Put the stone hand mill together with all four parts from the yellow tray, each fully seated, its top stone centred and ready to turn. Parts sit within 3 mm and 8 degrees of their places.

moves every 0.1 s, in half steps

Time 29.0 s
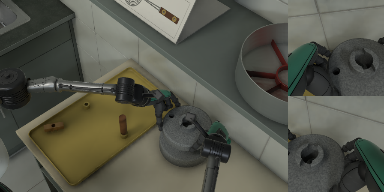C551 R546747403463587532571503571064t504497624i510606622m507545563r490543556l478542551e518702289 L523748423539588472447496415060t501501623i510398624m507455563r490457556l478458551e405706418

R468542518 L512538470e509518493
R468530516502488502500e502504514 L512524470
R468518516 L512514470497510496500
R468500518 L514496470
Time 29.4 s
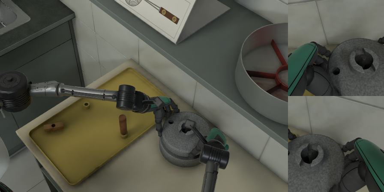C551 R546755403463587532570504571063t504497624i510606622m507545563r490543556l478542551e518704290 L523756423538588471447495415060t501501623i510398624m507455563r490457556l478458551e405709418

R468496516502490502500
L514484468
hold
hold
R470492518 L516488470497508494500
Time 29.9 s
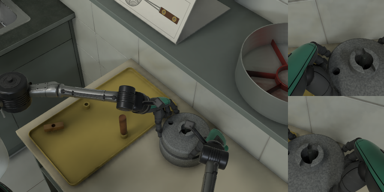C551 R546756403463587531571504571063t504497624i510606622m507545563r490543556l478542551e518704290 L523756423538588471447495415060t501501623i510398624m507455563r490457556l478458551e406709417

R470496518503490504500 L516492470
R470498518 L516494470
R470498518 L514494470
hold
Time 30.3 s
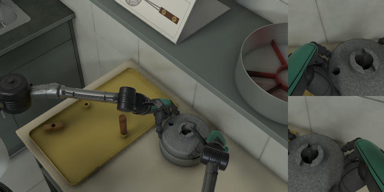C551 R546757403462587531571505571063t504497624i510606622m507545563r490543556l478542551e518705291 L523758423538588471448495415060t501501623i510398624m507455563r490457556l478458551e406710417

R468492516 L514488468
hold
hold
R480492513t506508502i503487504 L507488479t514487503i505520504m500500501r499500501l500500501
R493492507t500499500i500499500 L501488490t513494503i505512503m500501505r500501504l501502502
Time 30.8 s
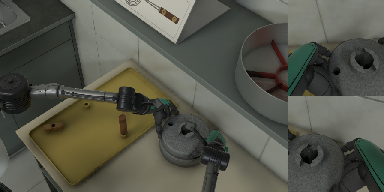C551 R546757403462587531570505571064t504497624i510606622m507545563r490543556l478542551e518705291 L523758423538588471447495415060t503501623i510399624m507455563r490457556l478458551e406710417

R504492499i500501500 L490488499t511503502i504504502m500499507r500503509l501503507
R513490488t500499500i500502500 L481488507t510506501i504500501m500501509r500502505l501502507
R523492479 L474490514t510507500i504498501m500501507r500501503
R529492476t503500501i501499501m500499502r500499502l500499501 L472492520t505505499i503498500r500500502
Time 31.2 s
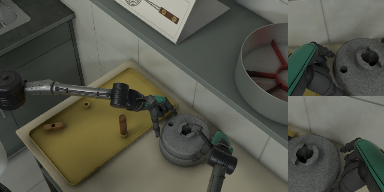C551 R549756401460586531568505573066t504495624i510607622m507545563r490543556l478542551e518705290 L519756424539587469445495417064t514506625i515399625m507456572r490460563l479461558e401711421

R528488480500498500500t507498501i503497502m500499506r500498504 L475486522t502502500i501500500l500500502
R522482483t508498501i503496502m500498507r500497505l501498505 L478482517r500500502
R511484490t507498500i503496502m500499507r500499506l500500504 L485486510t499499500i499500500r500500502
R503492496t505499500i502497501m500500506r500499504l500499503
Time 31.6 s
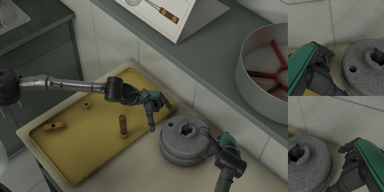C551 R553753397460586531567505574064t512493624i514603625m507543571r490540562l478540556e518705289 L515754428539587469444495417065t515508624i515399625m507456574r490460565l478461560e397710425

Rt503499500r500500504l500500502
Rr500500502
R500496500t501503500i500496500r500500503l501499503 L500494500
R502484498t501505500i501495500 L494482503
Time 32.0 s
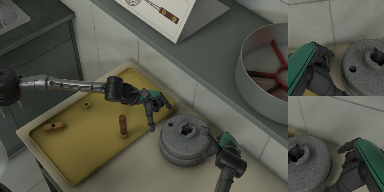C551 R553753397460586531567505574062t515494625i515599625m507543574r490540566l479539558e518705289 L515753428539587469444495417065t515507624i515399625m507456574r490460566l478461560e397710425

R499468496i500496500r500500501 L487468508e489480512
R481452496502504500500t500504501i500495501 L462460521e467476525
R458444502502506500500t500501500i500499500 L438460535e442480536
R431442509502508500500 L418464547e421486541
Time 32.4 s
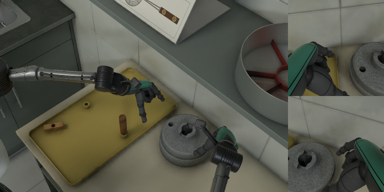C551 R548743397461586533569504572055t515499625i515594625m507543574r490540566l479539559e517703286 L506746433539587469444496417065t515507624i515399625m507456574r490460566l478461560e390706429

R411450516502510502500i500502500 L406476553e411492540
R402458519502512502500 L401478556
R398470520502512502500e499488490 L403480556
R396482520504514501500e498488498 L408480553
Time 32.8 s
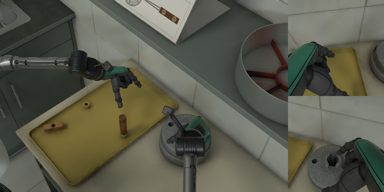C551 R528736402464585538576503565057t515498625i515596626m507543574r490540566l479539559e516701282 L486742445539587469445496417065t515508624i515399625m507456574r490460566l478461560e370705437

R394494518504514501500e501494508 L418482547
R392496519504514501500e504496514 L436482535500502502500
R392504519503514504500e508500527 L455496522
R394498522504514503500e508494541 L480492513
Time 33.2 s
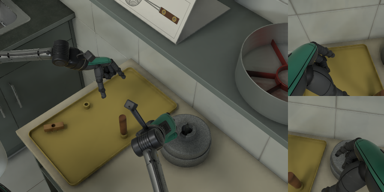C551 R506736406468584544582502557057t515498624i515596626m507543574r490540566l479539559e517700285 L474739451538587469444495417065t515508624i515399625m507456574r490460566l478461560e357704438

R394500520504514501500
R394498520502514502500
R394500518502514502500
R394500520502512502500e500490591
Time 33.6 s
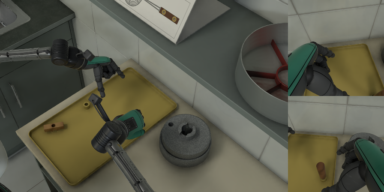C551 R484735411472583549588501548057t515498624i515596626m507543574r490540566l479539559e518699299 L474739452538587469444495417065t515508624i515399625m507456574r490460566l478461560e357704438

R394500520504512501500e493488600
R394500520504514501500e485490611
R392502521504516501500e474492621 L500498500
R394508520504518503500e460494624
